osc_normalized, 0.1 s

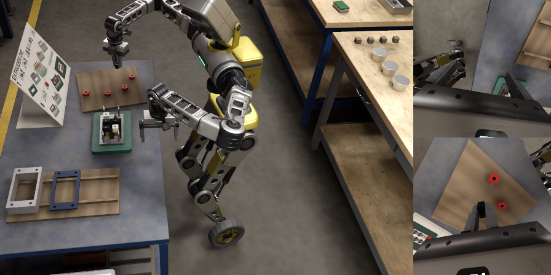R 398 -346 112, 0 0 -100, -73 68 0, 15. L 360 242 180, 0 0 -100, 98 -21 0, 110. Base. Camera 646 1340 1320, -28 -65 -71, -94 34 6

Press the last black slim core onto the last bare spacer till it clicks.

[0.040, 0.162, 0.017, 0.002, -0.004, -0.139, 1.00, 0.000, 0.000, 0.000, 0.000, 0.000, 0.000, -1.00, 0.000, 0.000, 0.000]
